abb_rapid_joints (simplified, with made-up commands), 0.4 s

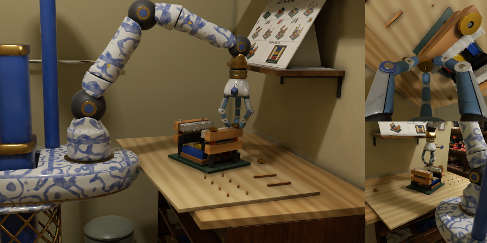R joints 2 25 -8 89 4 67 -133, 539 -73 165, 0 0 -100, -53 85 0, 35, tips 0 -25 147, 22 13 147, -22 13 146. Torso joints 518. Base. Camera -7 -1385 445, 26 95 -20, 97 -26 3
MoveAbsJ [2.3,24.6,-8.5,88.6,3.6,67.0,-133.4], v10, fine, tool0;
g_MoveTo 34.9;
Set_thumb [0.0,-25.3,146.9];
Set_index [22.0,12.7,146.6];
Set_middle [-22.0,13.0,146.3];
Set_torso [518.0];
Set_base [0.0,0.0,0.0];

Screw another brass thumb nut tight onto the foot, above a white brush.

MoveAbsJ [7.9,24.3,-0.9,88.8,0.2,66.8,-167.0], v80, fine, tool0;
g_MoveTo 31.4;
Set_thumb [0.0,-23.9,146.9];
Set_index [20.7,11.6,146.6];
Set_middle [-20.7,11.9,146.3];
